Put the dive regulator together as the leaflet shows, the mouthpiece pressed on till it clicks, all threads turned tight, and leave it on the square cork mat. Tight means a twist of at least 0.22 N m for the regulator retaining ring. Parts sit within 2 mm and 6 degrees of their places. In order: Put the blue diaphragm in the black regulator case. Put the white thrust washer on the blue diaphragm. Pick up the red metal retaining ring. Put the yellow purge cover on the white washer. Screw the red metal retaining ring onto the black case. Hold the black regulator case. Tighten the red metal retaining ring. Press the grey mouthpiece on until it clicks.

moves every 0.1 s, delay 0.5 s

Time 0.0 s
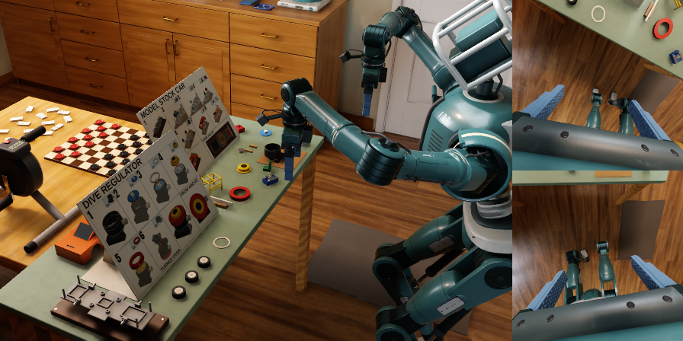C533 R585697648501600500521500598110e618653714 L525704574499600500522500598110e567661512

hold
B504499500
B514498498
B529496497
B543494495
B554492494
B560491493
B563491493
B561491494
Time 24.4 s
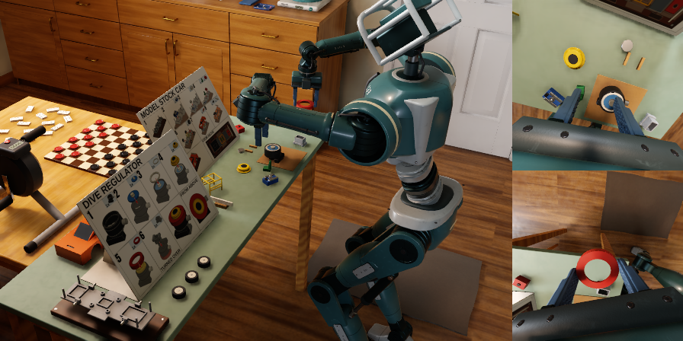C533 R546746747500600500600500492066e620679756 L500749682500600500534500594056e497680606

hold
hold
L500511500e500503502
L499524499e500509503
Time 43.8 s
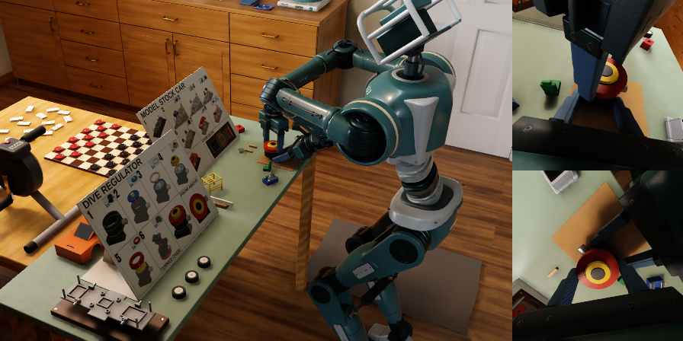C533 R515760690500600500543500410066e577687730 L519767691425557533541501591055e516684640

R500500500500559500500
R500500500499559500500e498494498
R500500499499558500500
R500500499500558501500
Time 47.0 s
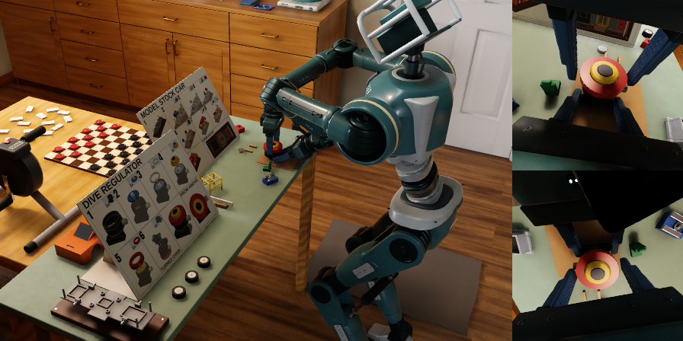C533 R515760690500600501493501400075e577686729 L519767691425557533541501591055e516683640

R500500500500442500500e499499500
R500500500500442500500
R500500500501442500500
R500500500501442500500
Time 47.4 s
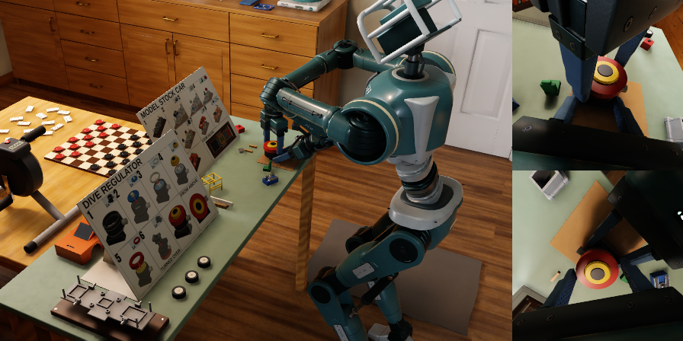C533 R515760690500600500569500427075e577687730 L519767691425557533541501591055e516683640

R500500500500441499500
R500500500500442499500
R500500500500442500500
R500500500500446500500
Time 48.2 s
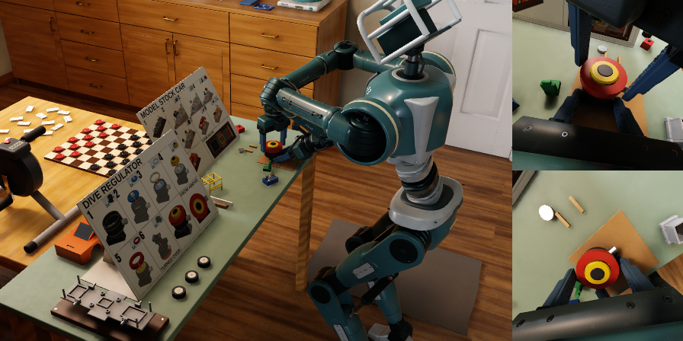C533 R515760690500600500566500575075e577688730 L519767691425557533541501591055e516683640

R500500500500500500481
hold
hold
hold
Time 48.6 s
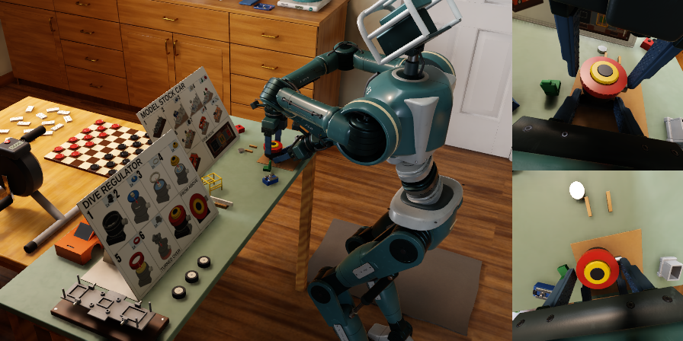C533 R515760690500600500540501592075e578688730 L519767691425557533541501591055e516683640

R500500500500504500500
R500500500500523500500
R500500500500545500500
R500500500500556500500e498495499
R500500500500558500500
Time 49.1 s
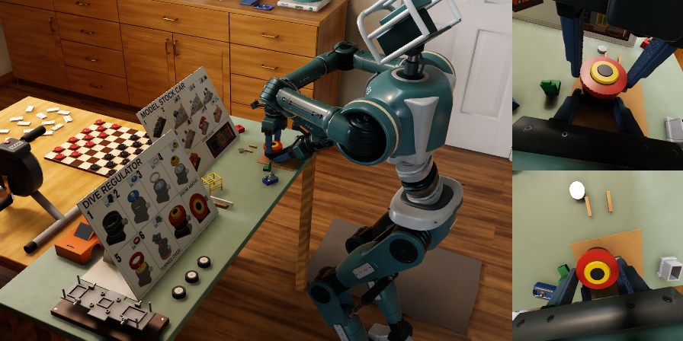C533 R515760690500600500539501592066e578688730 L519767691425557533541501591055e516683640

R500500500500558500500
R500500500500558500500
R500500500499558500500
R500500500499558500500
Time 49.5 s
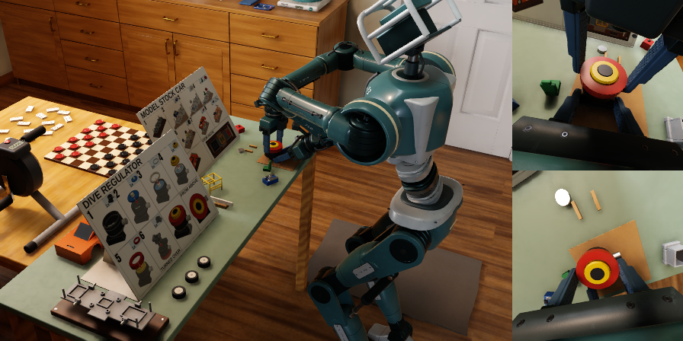C533 R515760690500600500574500568066e577688730 L519767691425557533541501591055e516683640

R500500500500558501500
R500500500500558500500
R500500500500558500500
R500500500500559500500
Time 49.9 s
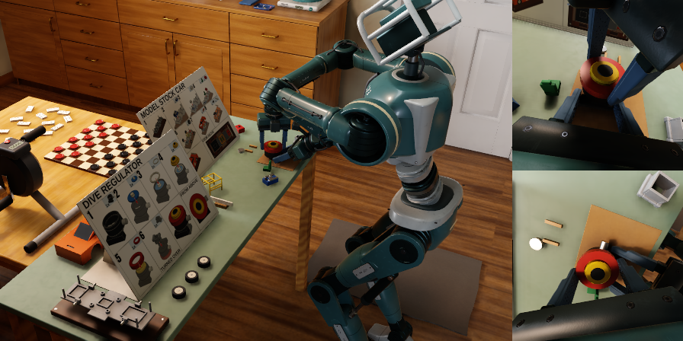C533 R515760690500600501600500492066e577687730 L519767691425557533541501591055e516684640

R500500500500559501500e499495499
R500500500500558501500
R500500500500558500500
R500500500499558500500
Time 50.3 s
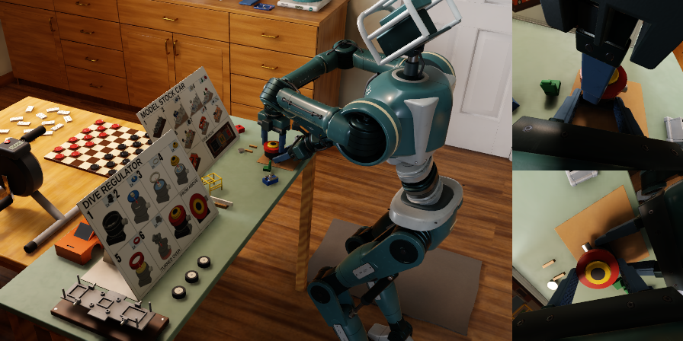C533 R515761690500600500561500421066e577687729 L519767691425557533541501591055e516684640

R500500500500558500500
R500500499500558501500
R500500499500558501500
R500500499499558501500
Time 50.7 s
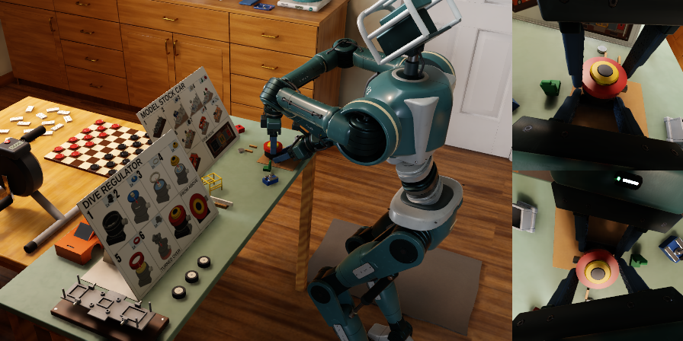C533 R515761690500600500483500402066e577685729 L519767691425557533541501591055e516683640

R500500500499558501500e500496500
R500500500499559501500
R500500500499559501500
R500500499499554501500
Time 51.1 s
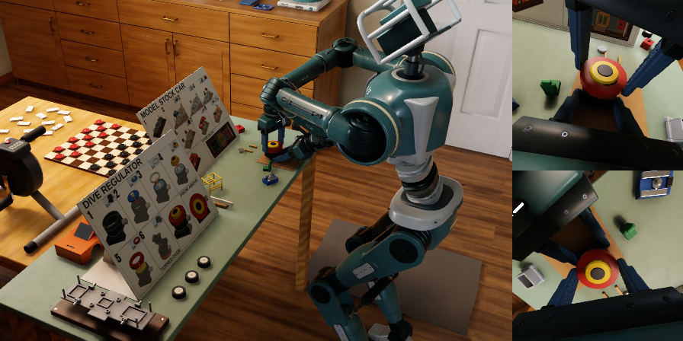C533 R515761690500600501416501446066e576685729 L519767691425557533541501591055e516684640

R500500499500535501500
hold
hold
R500500500500500500500
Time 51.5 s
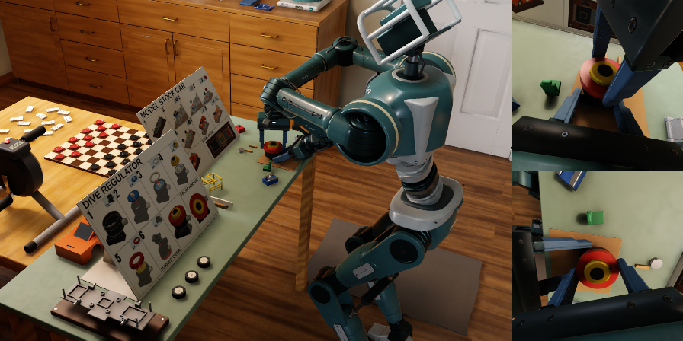C533 R515761690500600500404500527066e576683729 L519767691425557533541501591055e516684640

hold
hold
R499500500500500501510
R499500500500500501509
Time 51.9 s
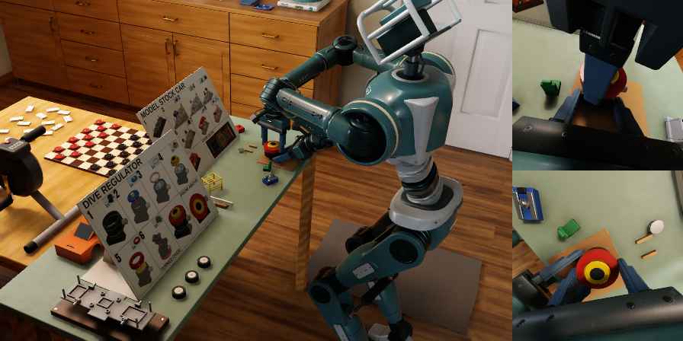C533 R515761690500600500423500563066e576683729 L519767691425557533541501591055e516684640

R500500500
hold
R500500500500496500500
R500500500500478500500
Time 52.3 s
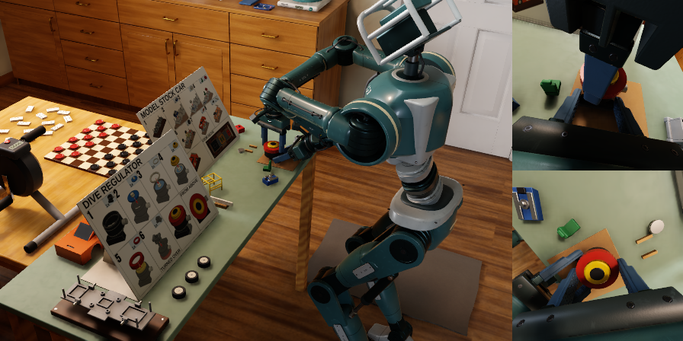C533 R515761690500600499423501563068e576683729 L519767691425557533541501591055e516684640

R500500500501458500500
R500500501501446500500
R500500500500444499500
R500500500500444499500e501499500
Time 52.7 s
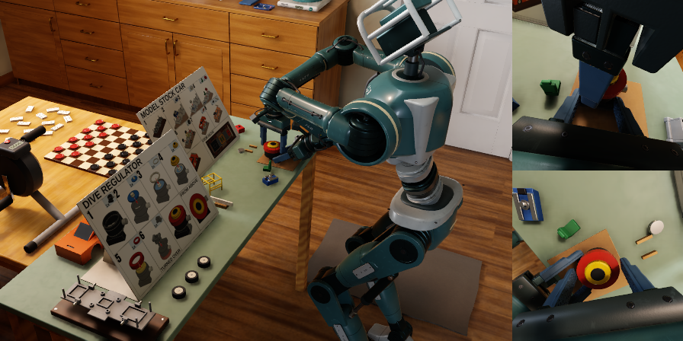C533 R515761690500600499421500562075e577683729 L519767691425557533541501591055e516684640

R500500500500444500500
R500500500501444500500
R500501500500444500500
R500500500500444500500
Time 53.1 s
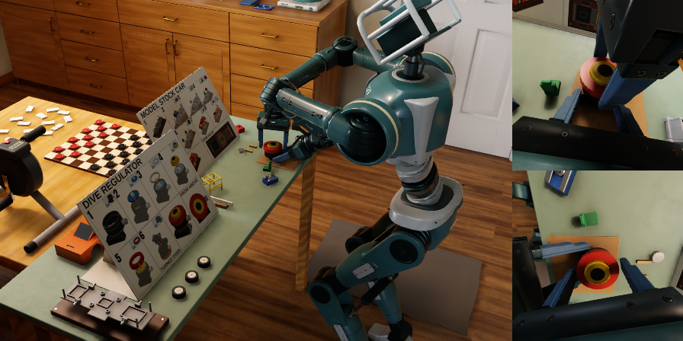C533 R515761690500600500400500498075e577684729 L519767691425557533541501591055e516684640

R500500501500444500500
R500500500500444500500
R500500500500444500500
R500500500500444500500
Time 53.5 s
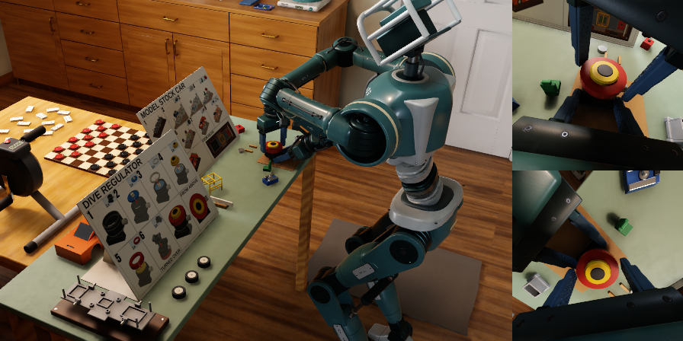C533 R515761690501600500432500427075e576685729 L519767691425558533541501591055e515684640

R500500500500444500500
R500500500500444500500
R500500500500444500500
R500500500500444500500e500498500
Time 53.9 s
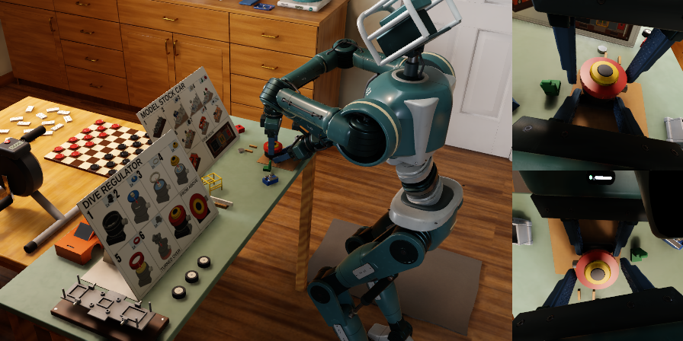C533 R515761690500600500505500400075e577686729 L519767691425557533541501591055e515684640

R500500500500444500500
R500500500501444500500
R500501500501444500500
R500500500500444500500
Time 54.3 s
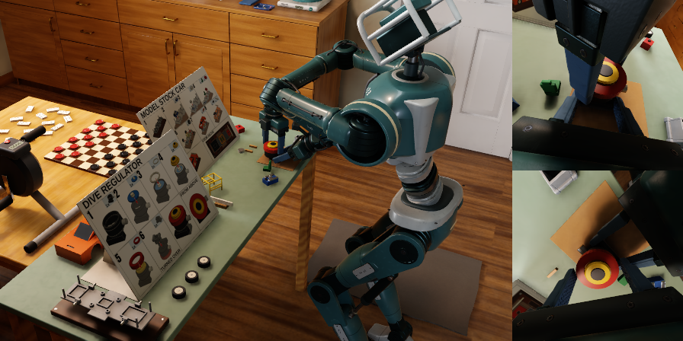C533 R515761690500600500575500434075e577687730 L519767691425557533541501591055e516684640

R500500500500447500500
R500500500500466500500
R500500500500487500500
hold
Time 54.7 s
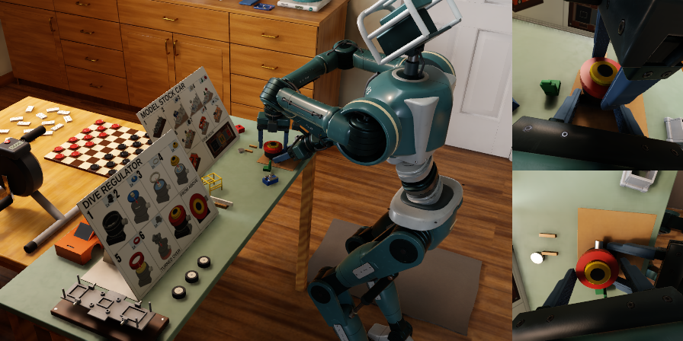C533 R515761690500600501600500508075e577687730 L519767691425557533541501591055e516684640

hold
R500500500500500500481
hold
hold
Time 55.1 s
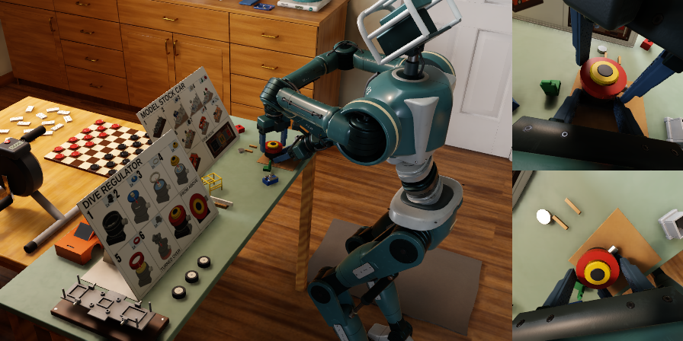C533 R515761690499600500583500556075e577688730 L519767691425557533541501591055e516683640

hold
R500500500500504500500
R500500500500522500500
R500500500500541500500
R500500500500552500500
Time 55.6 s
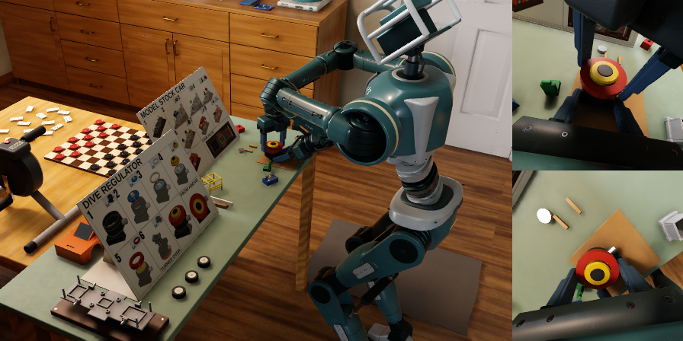C533 R515761690499600500583500556067e577688730 L519767691425557533541501591055e516683640

R500500500500554500500
R500500500499554500500e499497500
R500500500499554500500
R500500500500554500500
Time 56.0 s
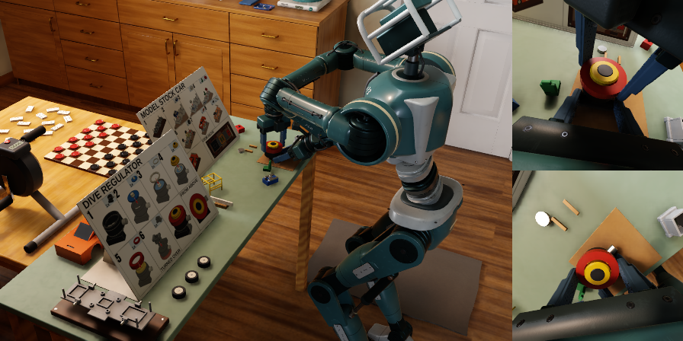C533 R515761690500600500593500538066e577688730 L519767691425557533541501591055e516683640

R500500500500555500500
R500500500500555500500
R500500500500555501500
R500500500500554501500
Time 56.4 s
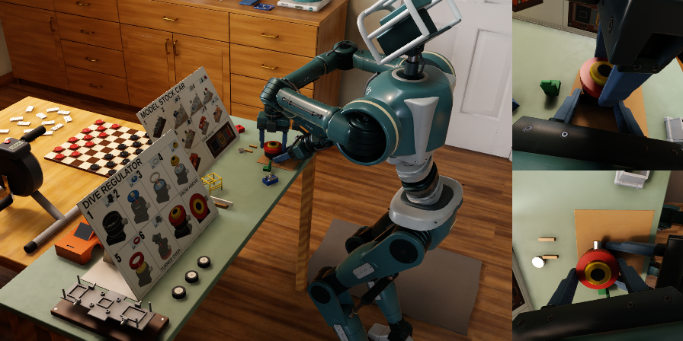C533 R515761690500600500593500463066e577687730 L519767691425558533541501591055e516684640

R500500500499554500500
R500500500499554500500e498495498
R500500500500555500500
R500500499500555500500
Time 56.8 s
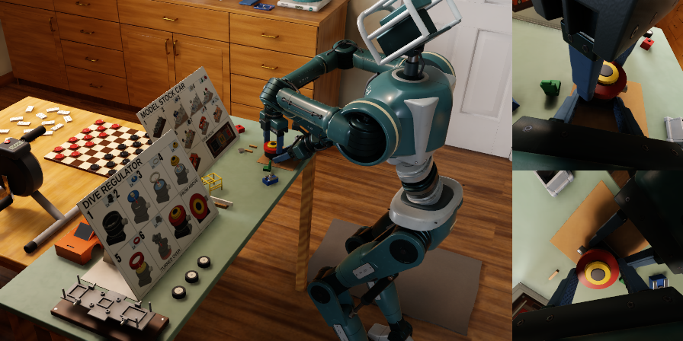C533 R515761690500600500540500408066e577687729 L519767691425558533541501591055e516684640

R500500499500555501500
R500500500499554501500
R500500500499553501500
R500500500499547501500
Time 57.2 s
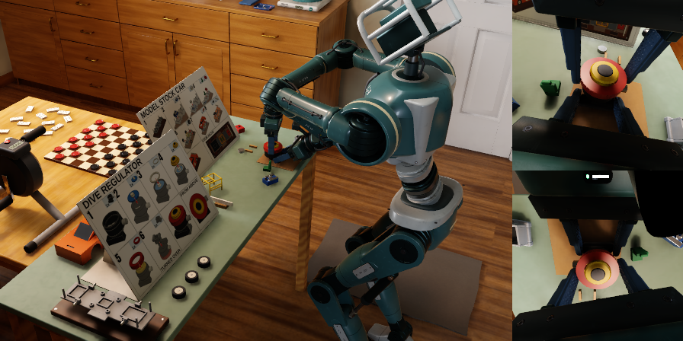C533 R515761691501600500465500406066e576685729 L519767691425557533541501591055e516683640

R500500500500540500500
R500500500500531500500
R500500499500525501500
R500500499500518501500
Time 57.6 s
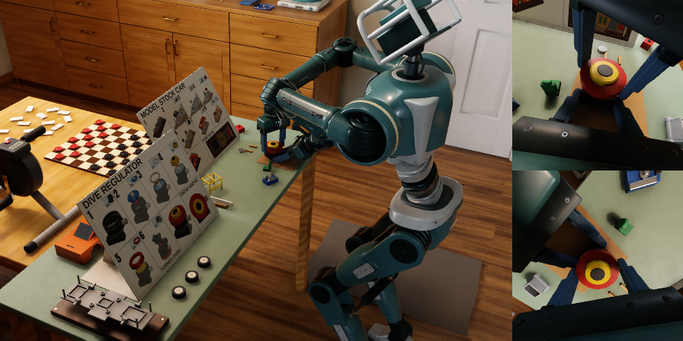C533 R515761690500600500409500458066e576684729 L519767691425557533541501591055e516684640

R500500500500513501500
hold
hold
R499500499500502501500
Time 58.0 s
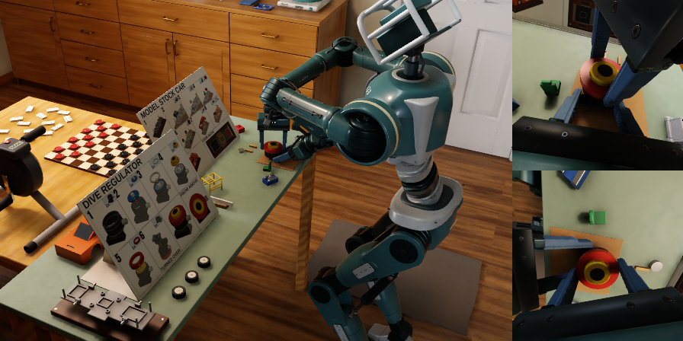C533 R515761691501600500400501510066e576684729 L519767691425557534542501591055e516683640

hold
hold
L500500500500499499515
hold
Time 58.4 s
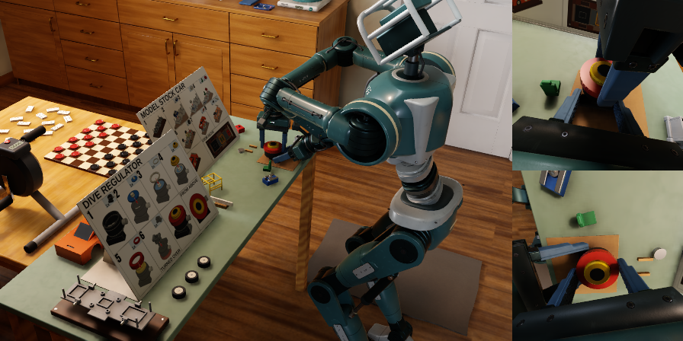C533 R515761691501600500403501524066e576684729 L519767691425557534542501591055e516683640

R500500500
L500500500500499500500
L502499499
L511492495
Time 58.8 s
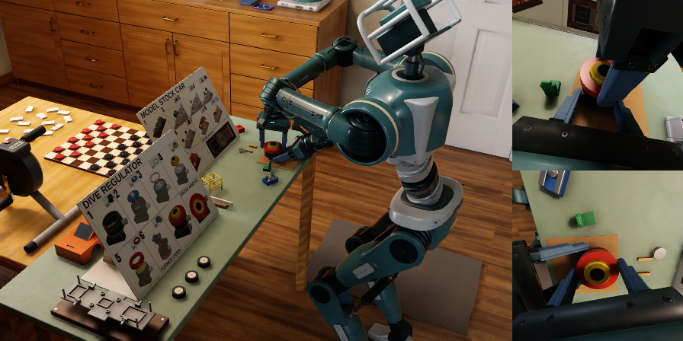C533 R515761690501600500403501525066e576684729 L519767691425557534542501591055e516683640

R500498500 L521483490
R500485500 L527476485
R500471500500499500500 L526474480
R500467500500493500500 L514475473498502496500
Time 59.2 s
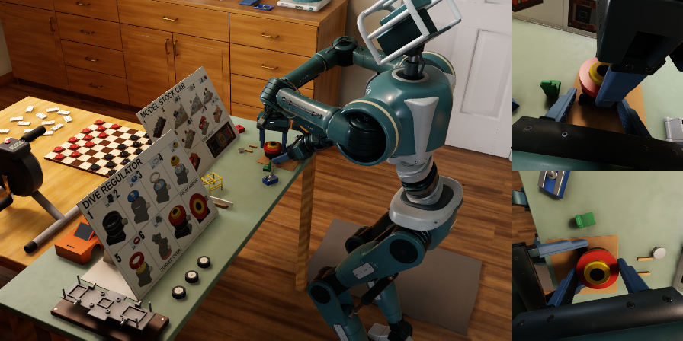C533 R515761690500600500403500526066e576684729 L519766691425557533541500591070e516684640

R500471500500486500500 L499479466495505490500
R502475501500482500500 L488483464493507486500
R504477502500480500500 L486485464492508485500
R509480504500480500500 L487487465491508485500
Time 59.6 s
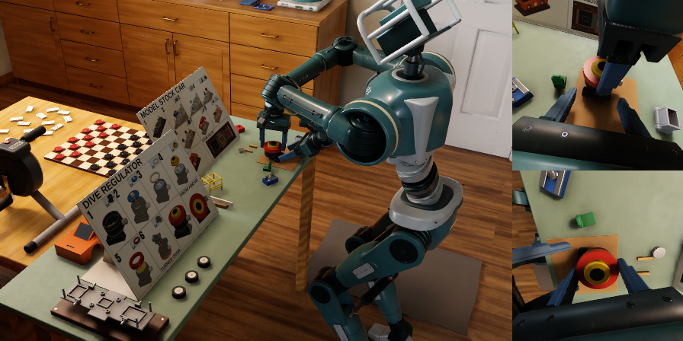C533 R515757690500600500403500526066e577681729 L528759686425557533541500591070e517679641

R513484506500480499500 L486489465490508484500
R518489508500480499500 L484492465490508484500
R521493510500480500500 L484493465490508485500e491489424
R524498511500480500500 L485494467489508486500e494503428
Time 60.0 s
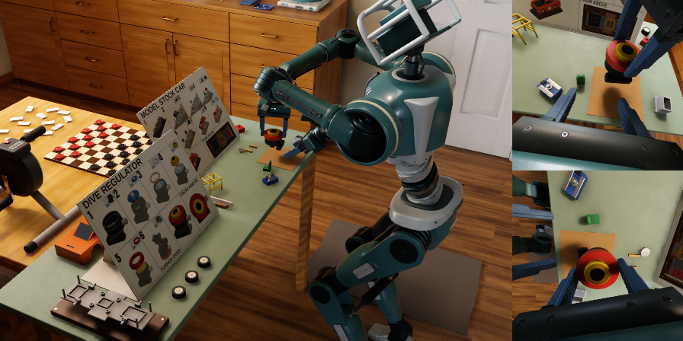C533 R516746691500600500400500506066e579676731 L527751672437570534548500588070e506667622

R524501512500480500500 L486495469488509486500e497513435
R524502512500480499500 L488496475488509486500e501511453
R524503512500480499500 L493497482489508488500
R524503512500480500500 L497499491493505492500
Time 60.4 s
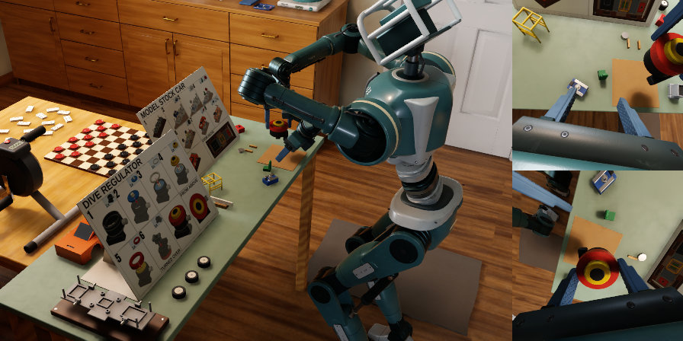C533 R522740693500600500403500477066e585673736 L521747658458586530558500582070e500659591

R524503511500480500500
R523502510500480500500e520498511
R522502510501480499500 L500500499499500501500
R519501509500480500500
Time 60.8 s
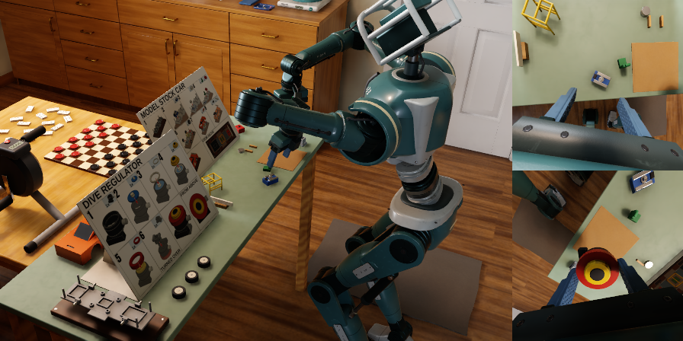C533 R532740698500600500414500450066e593673743 L515745646480596519567500574070e500662571

R515502508500480500500 L500500500
R511501506500480500500
R508501504501481499500
R505500502500488500500
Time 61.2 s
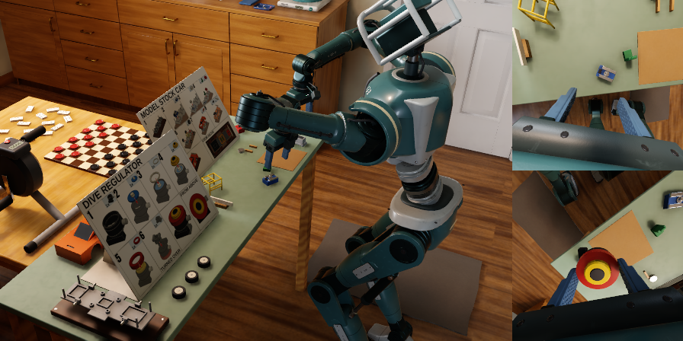C533 R541742703500600500432500427066e602673748 L515744644485598515570499572070e500662570

R502500501500496500500
R500499500
hold
hold
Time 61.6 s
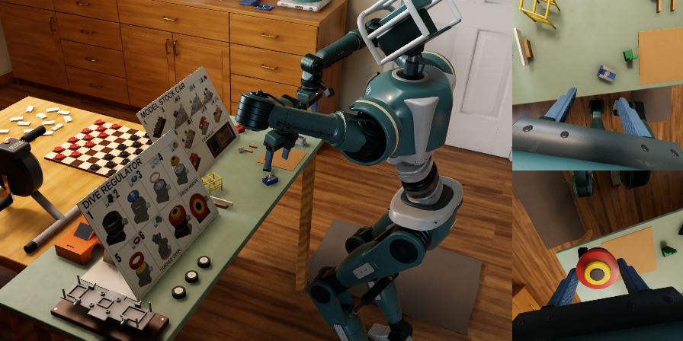C533 R547742706500600500456500410066e607674751 L515744644485598514570500572070e500662571

hold
R496500506
R492501513
R489503518
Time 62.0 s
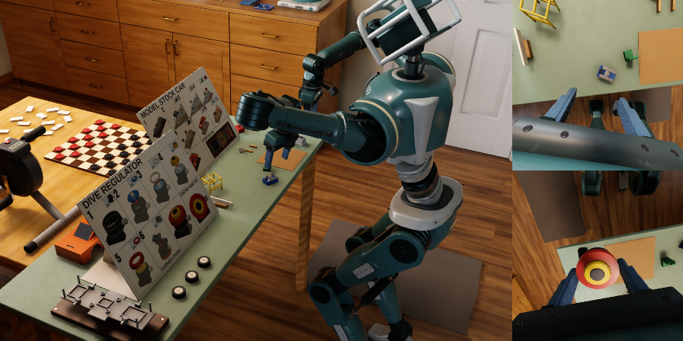C533 R548742707500600500462500407066e607675751 L515744644485598514570500572070e500662571

R488504520
R489506519
R491507515
R494507509
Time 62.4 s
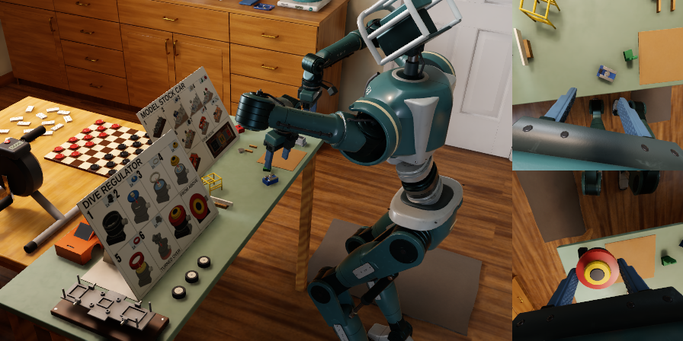C533 R546743709500600500462500407066e608675751 L515744644485598514570500572070e500662571

R497506504
R499506502
R499505501
R500509501
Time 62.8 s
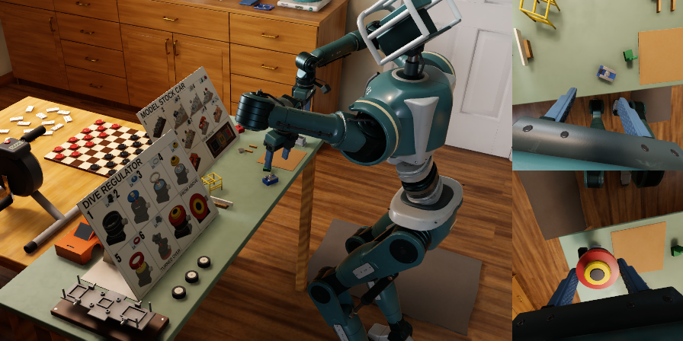C533 R542745716500600500462500407066e607677751 L515744644485598514570500572070e500662571

R500515501
R500519501
R500519500
R501514500
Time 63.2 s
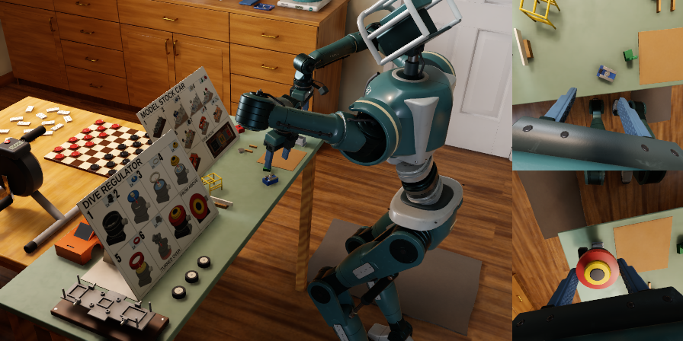C533 R541747717500600500462500407066e607678751 L515744644485598514570500572070e500662571

hold
hold
hold
R501510501
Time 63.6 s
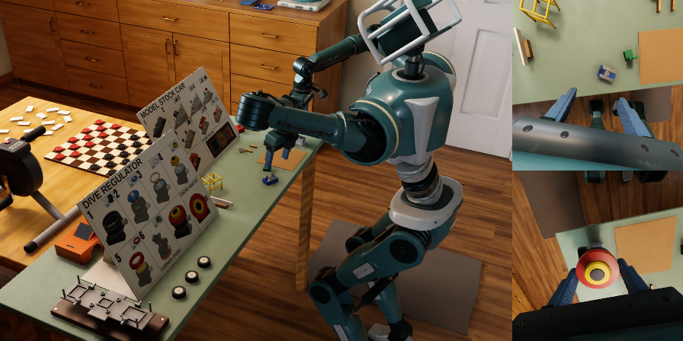C533 R541751717500600500462500407066e606680751 L515744644485598514570500572070e500662571

R501515501
R501517501
R501516500
R501515500
R501513501e498502499
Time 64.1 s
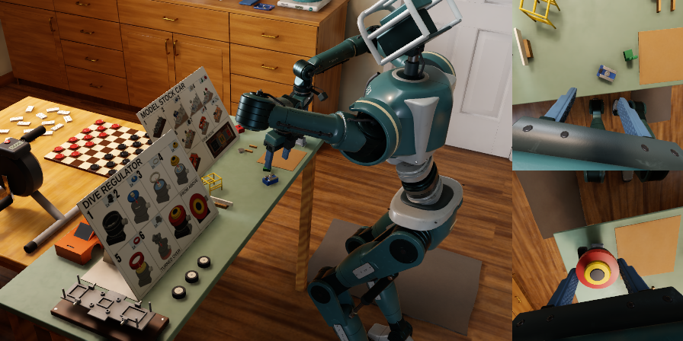C533 R541753717500600500462500407066e606681751 L515744644485598514570500572070e500662571

R501510501
hold
hold
hold
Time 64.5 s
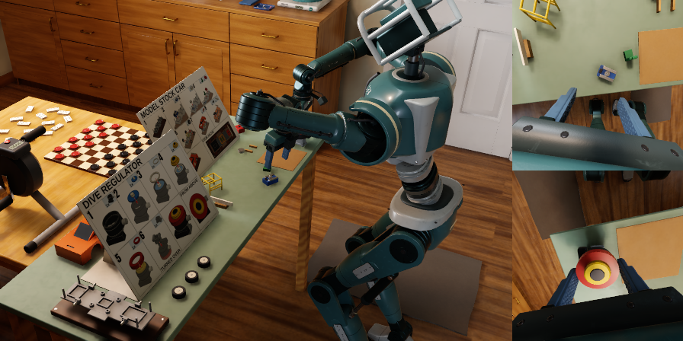C533 R541757717500600500462500407066e605683751 L515744644485598514570500572070e500662571

R501495500
R501480500
R500463500
R500455499
R498454497
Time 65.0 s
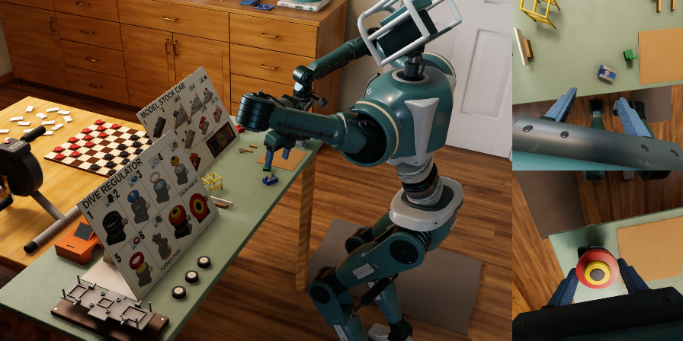C533 R541758717499600500462500407066e605683751 L515744644485598514570500572070e500663570

R495458492
R487469478
R479482465
R474496456e461491477
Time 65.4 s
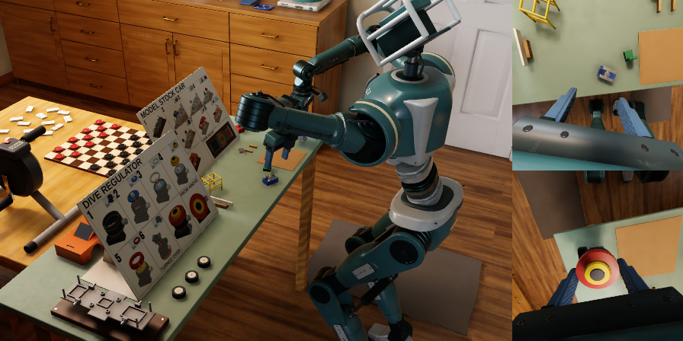C533 R541748718500600500462500407066e607677751 L515744644485598514570500572070e500663570

R473506455e461496475
R476518461e465507477
R481529470e472517482
R489538483e483520490
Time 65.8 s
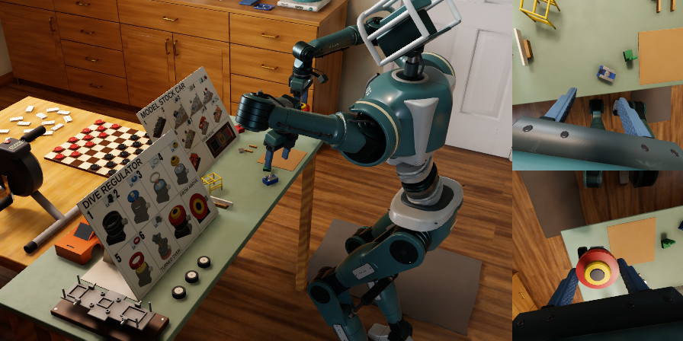C533 R537733711500600500462500407066e601671747 L515744644485598514570500572070e500663570

R496541493e490520495
R500537499e496517499
R500528501
R500519501
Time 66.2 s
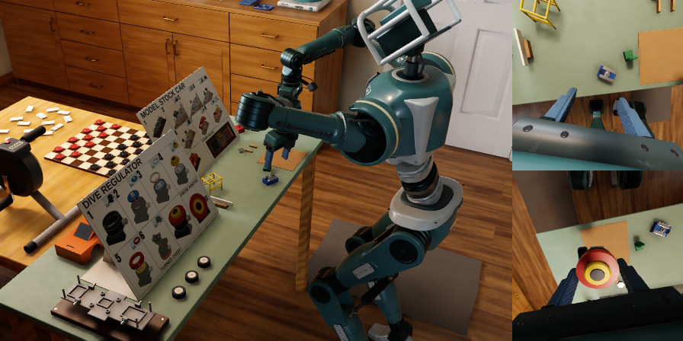C533 R527737694500600500462501407066e586673737 L515745644485598514570500572070e500662571

R500512500
R500506500
hold
hold
